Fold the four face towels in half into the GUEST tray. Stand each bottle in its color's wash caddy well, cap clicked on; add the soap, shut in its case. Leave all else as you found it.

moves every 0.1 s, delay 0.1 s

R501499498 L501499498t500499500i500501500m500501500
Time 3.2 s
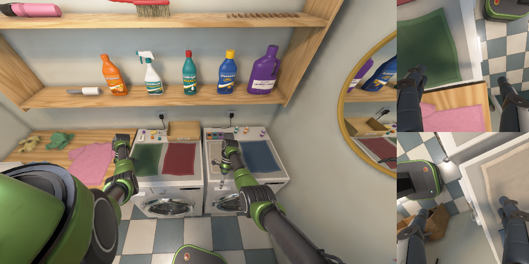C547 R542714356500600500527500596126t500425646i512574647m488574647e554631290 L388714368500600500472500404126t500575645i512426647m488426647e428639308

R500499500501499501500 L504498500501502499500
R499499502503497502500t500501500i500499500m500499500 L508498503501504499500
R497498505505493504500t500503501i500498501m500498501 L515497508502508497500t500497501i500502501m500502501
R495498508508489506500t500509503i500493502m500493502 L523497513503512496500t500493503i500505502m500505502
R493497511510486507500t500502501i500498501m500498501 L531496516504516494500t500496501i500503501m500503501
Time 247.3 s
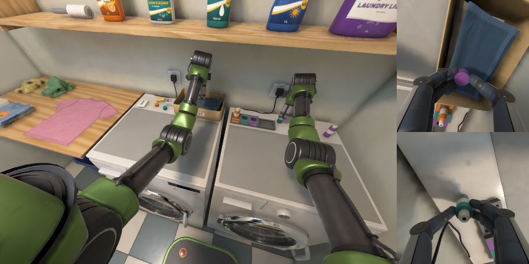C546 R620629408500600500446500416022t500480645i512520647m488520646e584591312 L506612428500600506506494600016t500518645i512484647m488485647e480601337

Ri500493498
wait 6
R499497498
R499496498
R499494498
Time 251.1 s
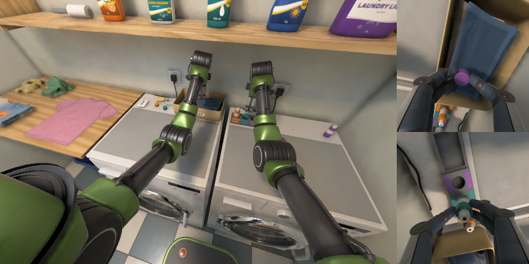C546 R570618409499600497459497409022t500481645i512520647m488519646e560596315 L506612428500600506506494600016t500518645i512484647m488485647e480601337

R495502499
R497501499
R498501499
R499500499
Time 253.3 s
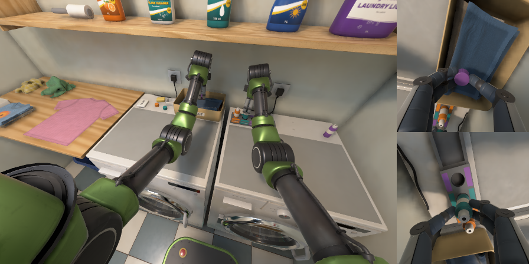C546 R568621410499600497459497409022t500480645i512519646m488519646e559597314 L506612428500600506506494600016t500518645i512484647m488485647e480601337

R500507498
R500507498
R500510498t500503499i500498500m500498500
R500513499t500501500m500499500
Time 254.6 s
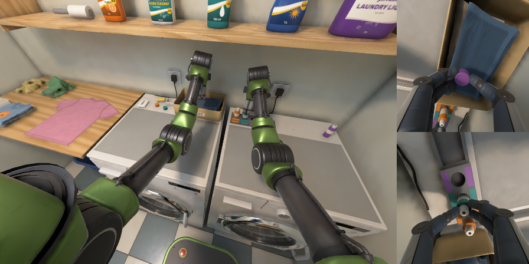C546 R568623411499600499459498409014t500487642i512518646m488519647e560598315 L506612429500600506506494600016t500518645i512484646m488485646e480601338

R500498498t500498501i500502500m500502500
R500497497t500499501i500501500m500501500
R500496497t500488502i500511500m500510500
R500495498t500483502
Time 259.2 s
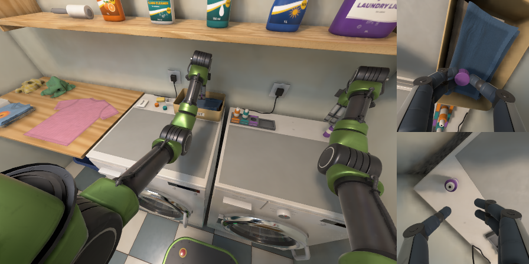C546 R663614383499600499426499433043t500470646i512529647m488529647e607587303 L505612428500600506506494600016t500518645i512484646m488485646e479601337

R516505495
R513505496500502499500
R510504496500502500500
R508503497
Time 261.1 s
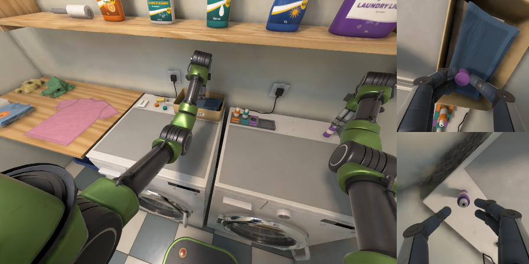C546 R672618381500600499423500436043t500470646i512529647m488529647e610584301 L505612428500600506506494600016t500518645i512484646m488485646e479601337

R498502498m500499500
R498505498
R498507498t500501500i500499500
R498509498m500499500
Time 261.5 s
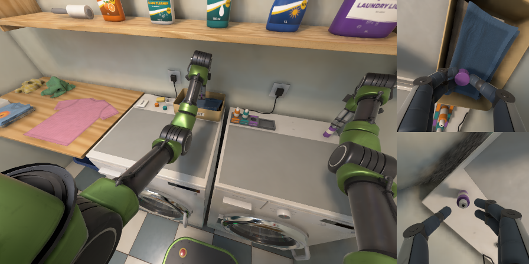C546 R672619381500600499423500436042t500470646i512529647m488529647e610585301 L505612428500600506506494600016t500518645i512484646m488485646e479601337

R499510498
R499511498
R499512498
R498512499
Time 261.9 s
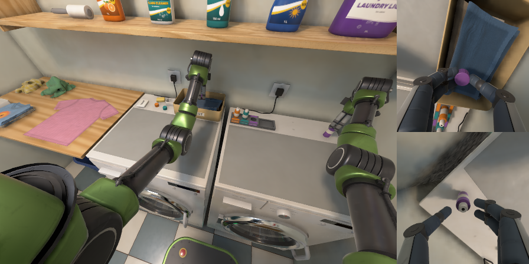C546 R672624381500600499423500436041t500470646i512529647m488528647e610588301 L505612428500600506506494600016t500518645i512484646m488485646e479601337

R498511499
R498511499
R499511498
R499510498
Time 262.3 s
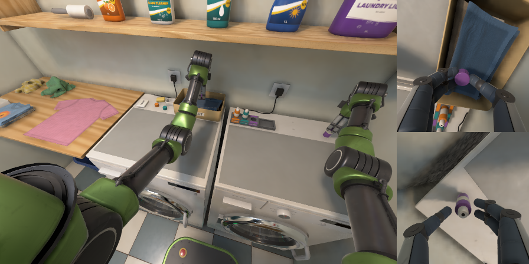C546 R672627381500600499423500436041t500470646i512529647m488528647e609589300 L505612428500600506506494600016t500518645i512484646m488485646e479601337

R499509498
R498506499
R498504499
hold
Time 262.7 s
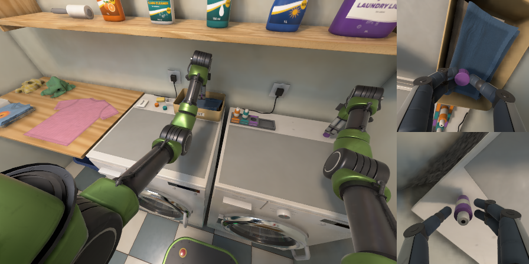C546 R672631381500600499423500436041t500470646i512529647m488528647e609590300 L505612428500600506506494600016t500518645i512484646m488485646e479601337

hold
hold
Rt500505500i500494500m500495500
hold
Rt500505500i500494500m500495500
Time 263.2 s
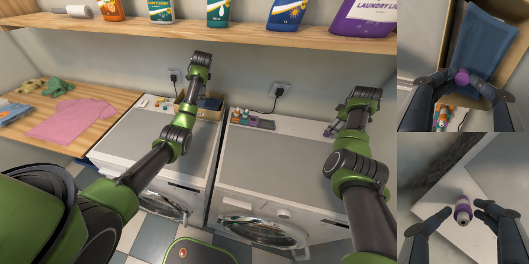C546 R672631381500600499423500436037t500472646i512526647m488526647e609591300 L505612428500600506506494600016t500518645i512484646m488485646e479601337

Rt500505500i500494500m500495500
Rt500505500i500494500m500495500
Rt500505500i500494500m500495500
Rt500501500i500497500m500495500
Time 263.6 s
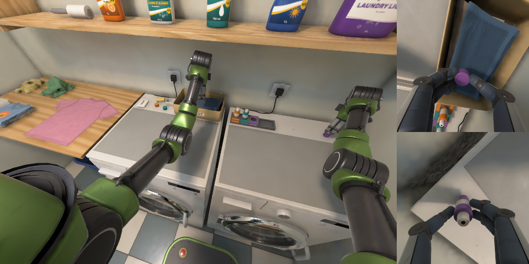C546 R672631381500600499423500436025t500478646i512520647m488520647e609591300 L505612428500600506506494600016t500518645i512484646m488485646e479601337

Ri500499499m500495500
Rm500495500
Rt500506498i500495498m500498499
Rt500512496i500491497m500495497
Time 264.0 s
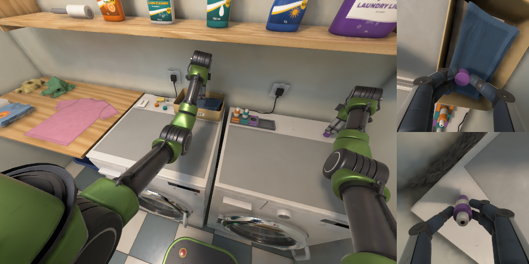C546 R672631381500600499423500436024t500477646i512519647m488517647e609591300 L505612428500600506506494600016t500518645i512484646m488485646e479601337

Rt500515495i500489497m500493497
Rt500513496m500492497
Rt500511496
Rt500511496i500488496m500491497
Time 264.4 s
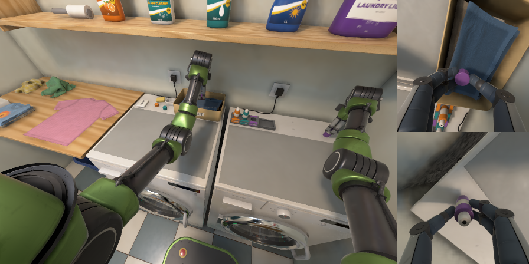C546 R672631381500600499423500436021t500480645i512519647m488517646e609591300 L505612428500600506506494600016t500518645i512484646m488485646e479601337

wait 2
Rt500512496m500490497
R499496498i500487496
R499494498t500513495
R498492499
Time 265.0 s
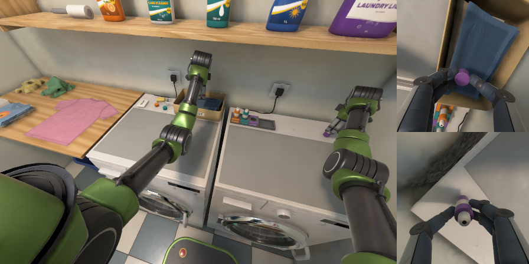C546 R672631381500600499423500436021t500480645i512519647m488517646e609591300 L505612428500600506506494600016t500518645i512484646m488485646e479601337

R498491499m500490496
R497490499m500489496
R497489498t500514495
R497489498i500486495
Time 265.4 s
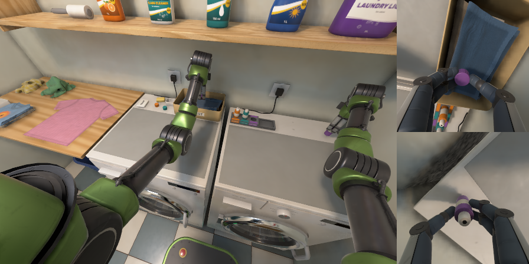C546 R672628381500600500423500436021t500480645i512519647m488517646e609590300 L505612428500600506506494600016t500518645i512484646m488485646e479601337

R497489499
R496489500
R494489500500499500500
R492490500500498500500
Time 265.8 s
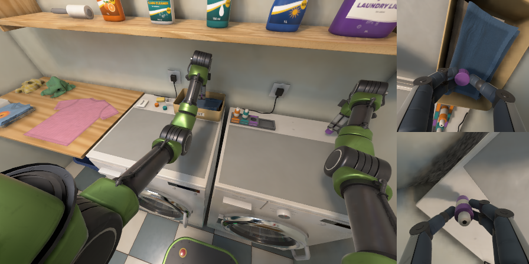C546 R671625381500600499423500436020t500480645i512519647m488517646e609589301 L505612428500600506506494600016t500518645i512484646m488485646e479601337

R485491502500497500500
R476492504500496500500
R465492507500496500500
R457492510500495500500
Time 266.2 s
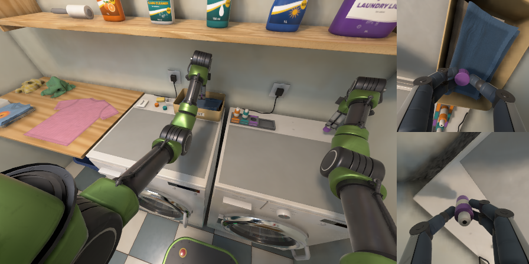C546 R666622383500600499426500433020t500480645i512519647m488517646e607590301 L505612428500600506506494600016t500518645i512484646m488485646e479601337

R450493512500495500500
R447494513500495500500
R446496512500495501500
R447496513500495501500
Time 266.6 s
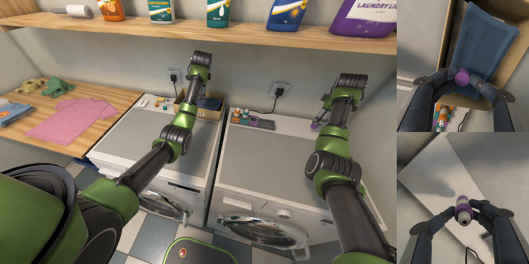C546 R647620388501600500430500428020t500480645i512519647m488517646e598598304 L505612428500600506506494600016t500518645i512484646m488485646e479601337

R449498512500494501500
R451498512499494500500
R452499512499494500500
R451499512499494500500
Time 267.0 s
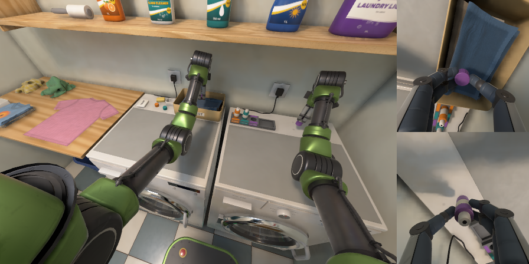C546 R630620392500600499436499424020t500480645i512519647m488517646e589601306 L505612428500600506506494600016t500518645i512484646m488485646e479601337

R449499513499493500500
R448499514499493500500
R448499514499493501500
R449499513499494501500
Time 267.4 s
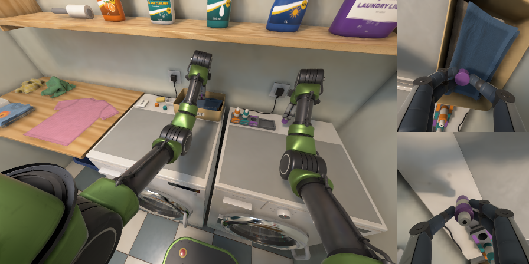C546 R613620397500600498442498419020t500480645i512519647m488517646e581602309 L505612428500600506506494600016t500518645i512484646m488485646e479601337

R451499513499494501500
R453499512499494500500
R456500512499493500500
R459500510500493500500 Lt500481492i500518492m500515494
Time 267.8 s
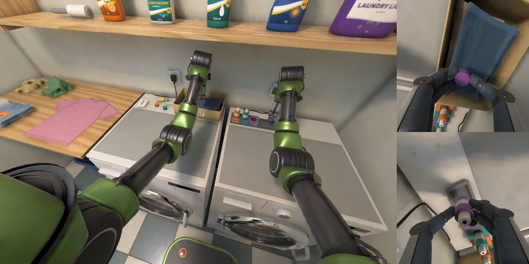C546 R598620401500600497447497415020t500480645i512519647m488517646e575601311 L506612428500600506506494600016t500518645i512484646m488485646e480601337

R465500509500494500500
R471500507500494500500
R477500505499495500500
R483500503
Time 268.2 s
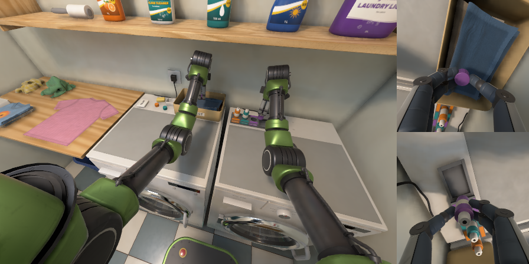C546 R586620405500600496454497411020t500480645i512519647m488517646e569600312 L506612428500600506506494600016t500518645i512484646m488485646e480601337

R486500502500498501500
R489501502
R492502501
R494502501500500500500
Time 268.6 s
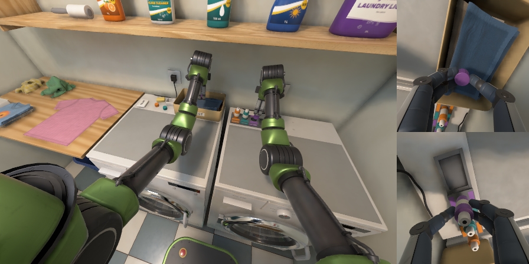C546 R581621406500600496456496410020t500480645i512519647m488517646e566599313 L506612428500600506506494600016t500518645i512484646m488485646e480601337

R495501500
R496501500
R497500499
R498500499
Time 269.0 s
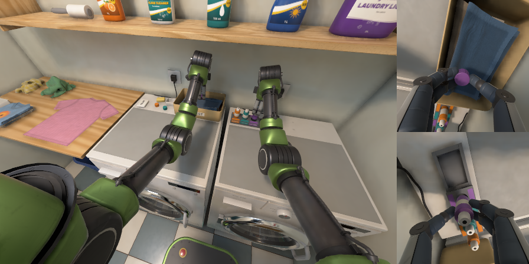C546 R580622406500600495456496410020t500480645i512519647m488517646e565599313 L506612428500600506506494600016t500518645i512484646m488485646e480601337

hold
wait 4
R501499498
Rt500513495m500488495
hold
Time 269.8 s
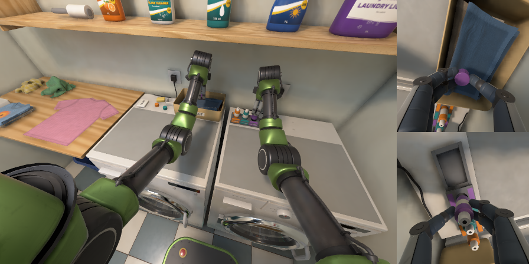C546 R579622406500600495456496410020t500480645i512519647m488517646e565599313 L506612428500600506506494600016t500518645i512484646m488485646e480601337

hold
R500500499
R500502499
R500503499
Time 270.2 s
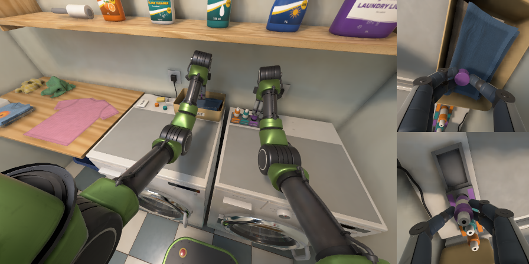C546 R580622406500600495456496410020t500480645i512518647m488516646e565599313 L506612428500600506506494600016t500518645i512484646m488485646e480601337

R500504499
R500505499
R501505499
R501505499
